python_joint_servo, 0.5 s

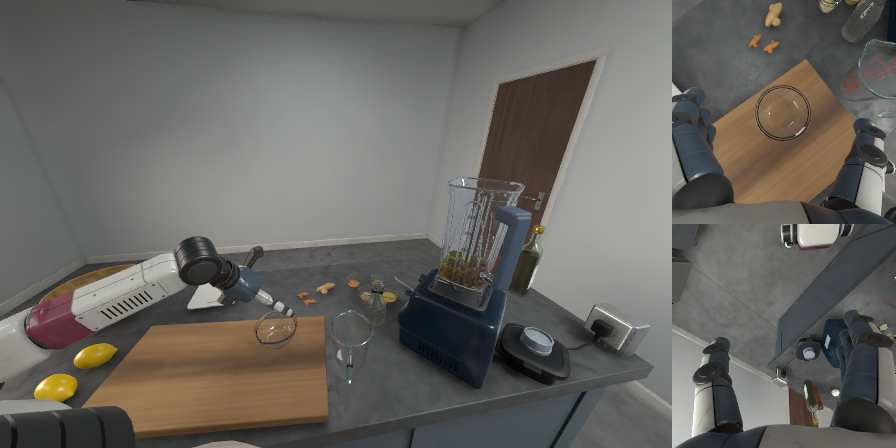R joints 163 29 36 91 -34 -91 -58, 444 -241 486, 0 0 -100, 0 100 0, 126, tips 0 -75 145, 23 74 147, 0 74 147, -23 74 147. L joints 130 114 56 130 -113 -68 110, 416 496 192, 60 3 -80, 0 -100 -3, 126, tips 0 90 136, 23 -88 138, 0 -89 137, -23 -88 137. Torso joints 337. Camera 116 54 600, 76 54 -36, 58 -82 0
right.servo_j([2.839, 0.510, 0.633, 1.589, -0.586, -1.590, -1.018])
right.gripper.move(0.126)
right.move_thumb(0.000, -0.075, 0.145)
right.move_index(0.023, 0.074, 0.147)
right.move_middle(0.000, 0.074, 0.147)
right.move_ring(-0.023, 0.074, 0.147)
left.servo_j([2.277, 1.987, 0.979, 2.265, -1.979, -1.192, 1.923])
left.gripper.move(0.126)
left.move_thumb(0.000, 0.090, 0.136)
left.move_index(0.023, -0.088, 0.138)
left.move_middle(0.000, -0.089, 0.137)
left.move_ring(-0.023, -0.088, 0.137)
torso.move(0.337)

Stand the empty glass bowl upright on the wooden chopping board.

finish()
